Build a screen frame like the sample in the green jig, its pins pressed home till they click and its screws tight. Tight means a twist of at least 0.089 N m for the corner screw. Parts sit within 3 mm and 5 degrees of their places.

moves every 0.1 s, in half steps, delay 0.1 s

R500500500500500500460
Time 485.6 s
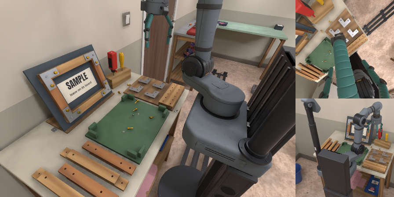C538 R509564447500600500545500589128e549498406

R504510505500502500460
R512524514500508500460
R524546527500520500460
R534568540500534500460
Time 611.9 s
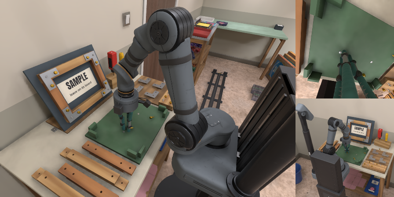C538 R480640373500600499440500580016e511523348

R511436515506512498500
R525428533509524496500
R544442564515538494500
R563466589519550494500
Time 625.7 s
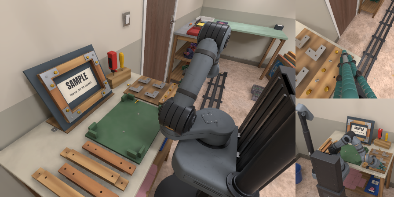C538 R561633465478573565571466561016e554536384

hold
R500500500500500500510
hold
hold
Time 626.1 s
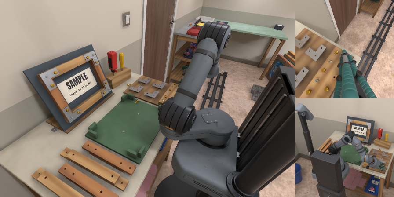C538 R561633465478573565571466561019e554536384

hold
R500498500
R500484500
R494468502499500498497
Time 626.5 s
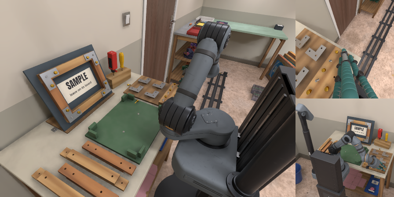C538 R561632465478573565571466562026e554535384

R473464503498494494500
R448468505495484487500
R418480506491472478500
R395492507488462470500
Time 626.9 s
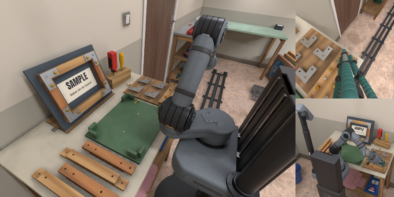C538 R552625466479576561563463568023e548531382

R386498509486456467500
R385500509484450468500
R388500508484448472500
R395502507485446474500
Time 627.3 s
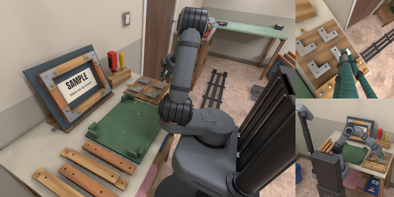C538 R527624467481587545525461588023e535526386

R396502505484444476500
R396502505483444479500
R396502505482442484500
R394502505483440485500
